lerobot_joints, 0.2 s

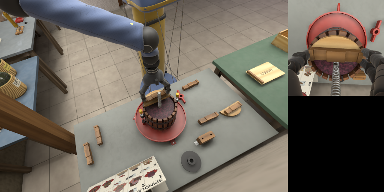R joints 90 61 -118 120 -63 -19 61, 595 -376 984, 9 -1 -100, 9 100 -1, 126, tips 0 -75 177, 15 74 179, -15 74 178. Torso joints 933. Base. Camera 993 -583 1631, -54 18 -82, 47 87 -11
{"j1.pos": 90.1, "j2.pos": 60.7, "j3.pos": -117.8, "j4.pos": 120.3, "j5.pos": -63.3, "j6.pos": -18.9, "j7.pos": 61.3, "grip.pos": 83, "thumb_x.pos": 0.0, "thumb_y.pos": -75.0, "thumb_z.pos": 177.5, "index_x.pos": 15.2, "index_y.pos": 73.6, "index_z.pos": 178.8, "middle_x.pos": -15.2, "middle_y.pos": 73.6, "middle_z.pos": 178.4, "t1.pos": 933.3, "forward.pos": 0.0, "left.pos": 0.0, "turn_left.pos": 0.0}

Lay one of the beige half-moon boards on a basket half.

{"j1.pos": 90.1, "j2.pos": 61.0, "j3.pos": -117.7, "j4.pos": 120.5, "j5.pos": -63.0, "j6.pos": -18.9, "j7.pos": 60.8, "grip.pos": 73, "thumb_x.pos": 0.0, "thumb_y.pos": -52.9, "thumb_z.pos": 179.2, "index_x.pos": 15.2, "index_y.pos": 56.8, "index_z.pos": 180.5, "middle_x.pos": -15.2, "middle_y.pos": 55.6, "middle_z.pos": 179.9, "t1.pos": 931.8, "forward.pos": 0.0, "left.pos": 0.0, "turn_left.pos": 0.0}
